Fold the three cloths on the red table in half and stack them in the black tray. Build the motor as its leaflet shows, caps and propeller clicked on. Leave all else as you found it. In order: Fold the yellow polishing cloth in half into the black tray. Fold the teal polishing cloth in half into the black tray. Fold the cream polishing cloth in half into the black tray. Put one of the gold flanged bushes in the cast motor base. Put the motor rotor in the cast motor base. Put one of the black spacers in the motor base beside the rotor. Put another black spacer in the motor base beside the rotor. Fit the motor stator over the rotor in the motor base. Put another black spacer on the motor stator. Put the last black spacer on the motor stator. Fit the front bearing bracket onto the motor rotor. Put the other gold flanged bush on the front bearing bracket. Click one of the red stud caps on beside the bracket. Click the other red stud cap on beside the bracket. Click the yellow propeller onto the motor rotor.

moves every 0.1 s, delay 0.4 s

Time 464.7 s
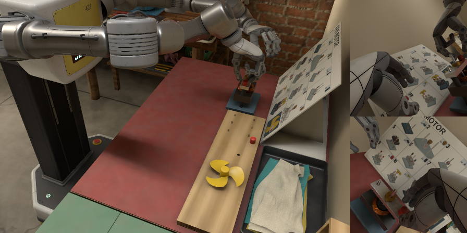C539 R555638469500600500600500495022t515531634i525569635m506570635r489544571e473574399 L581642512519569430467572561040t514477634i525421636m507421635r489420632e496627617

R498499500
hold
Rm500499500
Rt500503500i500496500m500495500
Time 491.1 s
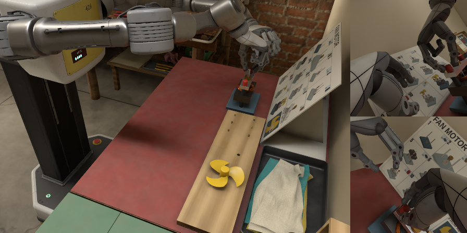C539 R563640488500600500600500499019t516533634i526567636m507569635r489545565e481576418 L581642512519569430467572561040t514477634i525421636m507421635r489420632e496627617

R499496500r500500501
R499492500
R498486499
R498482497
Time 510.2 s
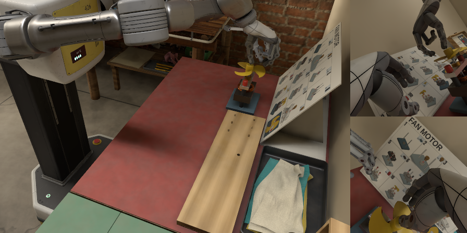C539 R566628478499600500599501488028t515529634i525573635m507573636r489544571e478569415 L581642512519569430467572561040t514477634i525421636m507421635r489420632e496627617

R499510499
R499511499
R499513498t499497501
hold
hold
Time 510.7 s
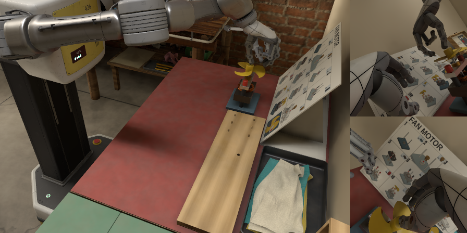C539 R566628478499600500599501488028t515528634i525573635m507573636r489544571e478569415 L581642512519569430467572561040t514477634i525421636m507421635r489420632e496627617

R499513499t499496502
hold
Rt499495502
Rt499494502
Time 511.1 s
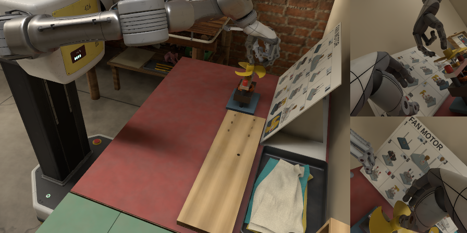C539 R566628478499600500599501488027t515530633i525573635m507573636r489544571e479570415 L581642512519569430467572561040t514477634i525421636m507421635r489420632e496627617

R498510499t499493502
R498506499e500500500
R499502499t499493501
R498499499
R494497499
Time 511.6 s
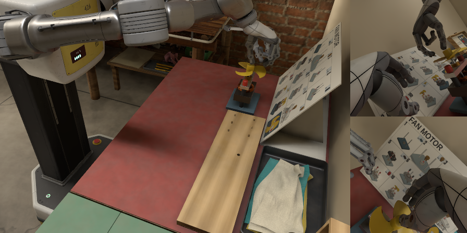C539 R566628478499600500599501488026t515531634i525573635m507573636r489544571e479570415 L581642512519569430467572561040t514477634i525421636m507421635r489420632e497627617

R489496500t500498500
R485496501t500502500
R485498502t501504499
R488501501t501504499
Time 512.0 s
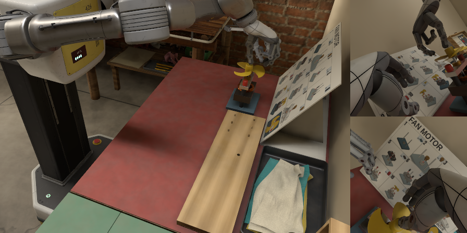C539 R566628478499600500599501488031t514525635i525573635m507573636r489544571e478568415 L581642512519569430467572561040t514477634i525421636m507421635r489420632e496627617

R492504501
R495507500
R497508500
R498507500
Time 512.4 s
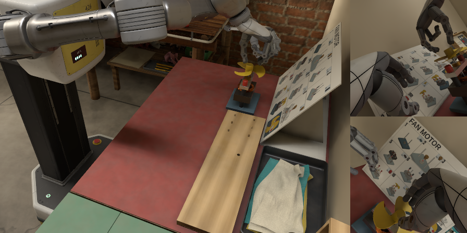C539 R561627478500600500599500488031t514526635i525573635m507573636r489544571e477567412 L581642512519569430467572561040t514477634i525421636m507421635r489420632e496627617

R499506500
hold
R499501499
hold
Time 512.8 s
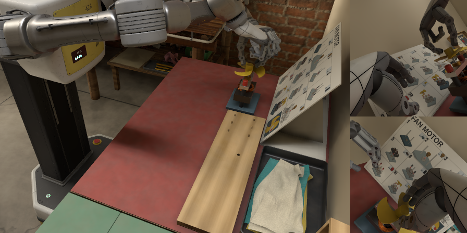C539 R559630478500600500599500488028t515528634i525573635m507573636r489544571e477568411 L581642512519569430467572561040t514477634i525421636m507421635r489420632e496627617

hold
Rt501503500i500498500m500496500
Rt501505500i500496500m500494500
hold
Rt501504500i500496500m500494500
Rt500499500i500496500m500494500
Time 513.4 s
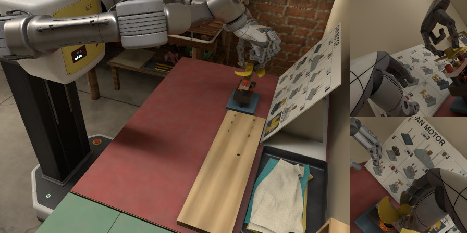C539 R559631478500600500599500488028t515528634i525573635m507573636r489544571e477569411 L581642512519569430467572561040t514477634i525421636m507421635r489420632e496627617

Rt500499500m500499500
Ri500496500
Ri500496500
Rt500502499i501500500m500498499
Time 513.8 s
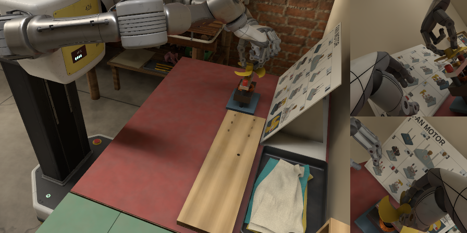C539 R559631478500600500599500488020t516532634i525569635m507568636r489544571e477569411 L581642512519569430467572561040t514477634i525421636m507421635r489420632e496627617

Rt501507498i500499499m499496498
Rr500500497
Rt500505499m500497499
Rr500500497
Rr500501497
